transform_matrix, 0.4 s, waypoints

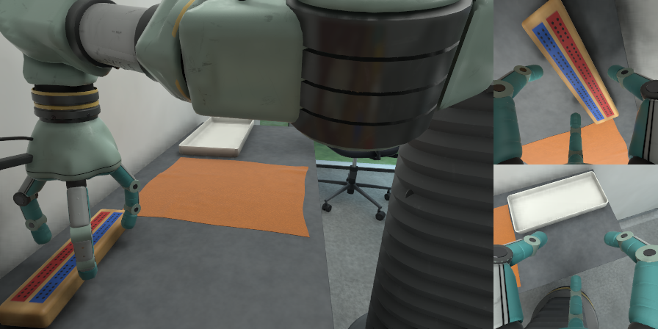R 460 -94 988, 69 0 -72, -36 -86 -35, 84, tips 0 -50 146, 43 25 147, -43 25 146. L 530 529 838, 4 2 -100, 92 39 5, 95, tips 0 55 147, 48 -28 147, -48 -28 147. Base. Camera 209 730 1060, 43 -83 -36, -88 -47 1
right matrix: 0.625 -0.364 0.691 0.460 -0.503 -0.864 -0.001 -0.094 0.597 -0.347 -0.723 0.988; gripper: 0.084; thumb: 0.000 -0.050 0.146; index: 0.043 0.025 0.147; middle: -0.043 0.025 0.146
left matrix: -0.390 0.920 0.042 0.530 0.921 0.389 0.020 0.529 0.002 0.047 -0.999 0.838; gripper: 0.095; thumb: 0.000 0.055 0.147; index: 0.048 -0.028 0.147; middle: -0.048 -0.028 0.147
base: 0.000 0.000 0.000

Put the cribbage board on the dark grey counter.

right matrix: 0.625 -0.364 0.691 0.461 -0.503 -0.864 -0.001 -0.093 0.597 -0.347 -0.723 0.987; gripper: 0.086; index: 0.044 0.026 0.147; middle: -0.044 0.026 0.147
left matrix: -0.390 0.920 0.042 0.530 0.921 0.390 0.019 0.528 0.001 0.046 -0.999 0.822; gripper: 0.067; thumb: 0.000 0.046 0.147; index: 0.032 -0.018 0.147; middle: -0.032 -0.018 0.147
